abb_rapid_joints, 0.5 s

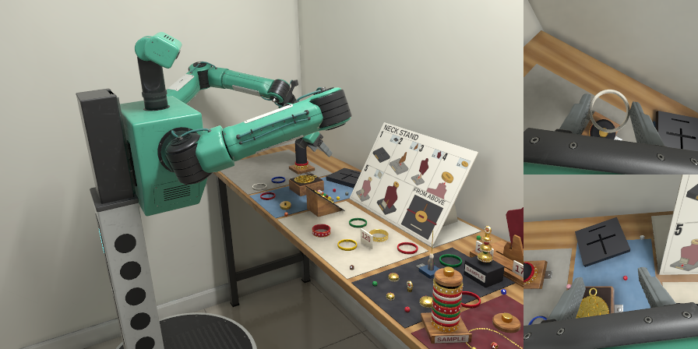R joints 107 22 -108 111 -123 69 91, 628 -10 169, 66 10 -75, 15 -99 0, 75. L joints 110 43 -110 104 -120 74 87, 711 262 209, 63 23 -74, 34 -94 0, 55. Torso joints 563. Base. Camera -236 -1471 732, 36 86 -36, 91 -42 -7
T_ROB_R: MoveAbsJ [107.0,22.3,-108.3,110.8,-122.9,68.7,90.9], vmax, fine, tool0;
T_ROB_R: g_MoveTo 74.6;
T_ROB_L: MoveAbsJ [110.4,43.0,-110.3,103.5,-119.8,74.2,86.6], vmax, fine, tool0;
T_ROB_L: g_MoveTo 55.5;
Set_torso [563.2];
Set_base [0.0,0.0,0.0];

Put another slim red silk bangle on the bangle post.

T_ROB_R: MoveAbsJ [112.7,38.2,-110.0,117.4,-119.4,70.6,87.8], vmax, fine, tool0;
T_ROB_L: MoveAbsJ [107.9,42.2,-111.9,107.8,-123.7,76.6,95.0], vmax, fine, tool0;
T_ROB_L: g_MoveTo 55.0;
Set_base [0.1,0.1,0.0];
